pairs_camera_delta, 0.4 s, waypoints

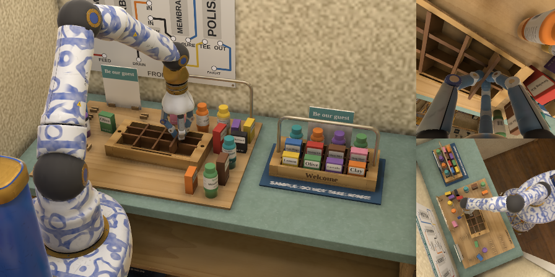R -80 -11 1771, 2 81 59, 95 17 -27, 1, tips 0 -12 146, 4 4 145, -6 4 145. Base. Camera 1091, -3 -81 -58

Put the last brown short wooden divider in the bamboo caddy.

position x=+3 y=+2 z=+1 rotation rx=+0.2 ry=+0.8 rz=-0.4 grip=+19 thumb thumb_x=+0 thumb_y=+22 thumb_z=-13 index index_x=-25 index_y=-16 index_z=-21 middle middle_x=+24 middle_y=-15 middle_z=-20 | base forward=+0 left=+0 turn_left=+0.0
